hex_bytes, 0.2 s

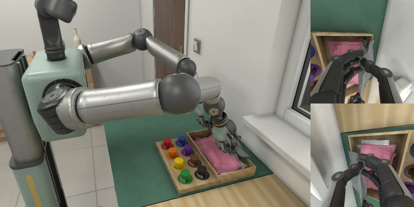R 294 612 777, 41 91 11, -87 42 -24, 0, tips 0 -5 143, 23 0 143, 0 12 148, -23 2 144. L 246 604 954, 42 90 12, 87 -43 24, 0, tips 0 4 142, 23 -7 144, 0 -13 147, -23 -3 144. Base. Camera 721, -1 46 89, 100 2 0

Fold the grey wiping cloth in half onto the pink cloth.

803809806800800800FFF8008008008008008008008008008008008007FC7F27FF800800800FFF800800800800800800800800800800800800800800800
